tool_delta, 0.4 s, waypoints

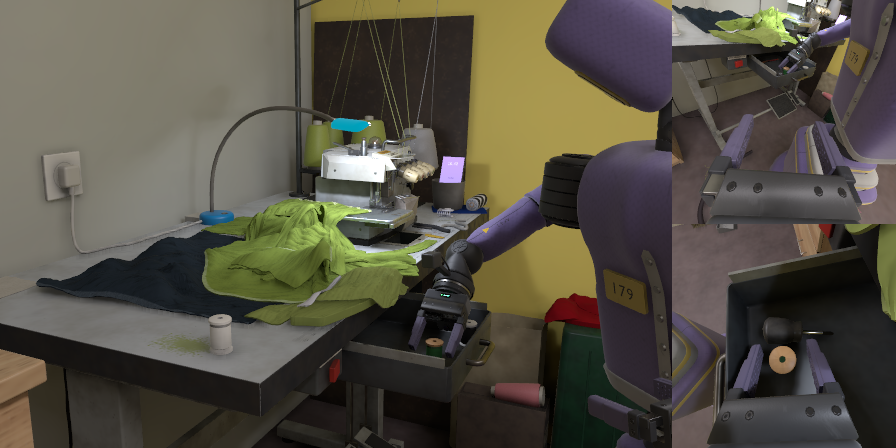R 151 409 957, -39 61 -69, -87 0 49, 50. L 280 293 559, -33 17 93, 94 -5 35, 68. Camera 447, 0 22 98, 100 0 0

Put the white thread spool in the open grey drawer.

R621497404 L500500500
